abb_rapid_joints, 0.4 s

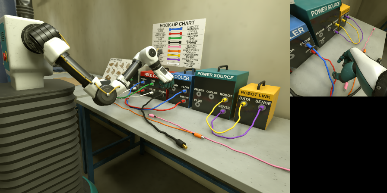R joints 35 23 99 2 -101 79, 563 -408 165, 36 27 -89, 26 -95 -18, 21, tips 15 22 124, 15 72 125, 6 43 74, -10 41 66, -22 39 60. Torso joints 319. Base. Camera -195 -969 377, 69 67 -28, 70 -72 3
MoveAbsJ [34.7,22.8,98.7,2.0,-101.4,78.8], vmax, fine, tool0;
g_MoveTo 20.7;
Set_thumb [15.4,21.7,124.5];
Set_index [14.9,71.8,125.4];
Set_middle [6.1,43.0,74.4];
Set_ring [-9.6,40.7,66.0];
Set_little [-21.6,39.0,59.9];
Set_torso [318.7];
Set_base [0.0,0.0,0.0];

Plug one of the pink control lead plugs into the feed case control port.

MoveAbsJ [33.9,23.7,99.7,3.5,-100.7,78.1], vmax, fine, tool0;
g_MoveTo 17.8;
Set_thumb [15.4,24.7,124.5];
Set_index [14.8,68.8,125.4];
Set_middle [5.7,43.4,74.7];
Set_ring [-9.7,40.8,65.6];
Set_little [-21.4,39.0,59.9];
Set_base [-0.1,0.1,0.0];
